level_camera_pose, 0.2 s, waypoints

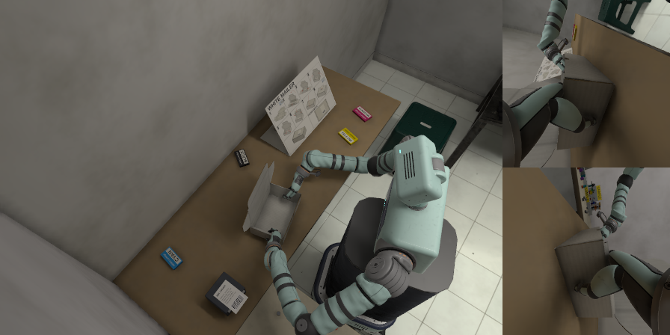R 72 1512 767, -59 81 -7, -26 -26 -93, 15, tips 14 31 105, 17 60 105, 4 58 105. L -15 1517 557, -43 83 35, -43 15 -89, 4, tips 11 -31 104, 17 -48 104, 3 -49 105. Base. Camera 1542, -5 86 52, 100 6 0
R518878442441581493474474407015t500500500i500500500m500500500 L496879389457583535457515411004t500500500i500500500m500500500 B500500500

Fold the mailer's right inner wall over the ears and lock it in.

R518881442441581496474476406000t501518493i500496499m500498499 L496881389455582535456514411000t503487495i499508497m501507497
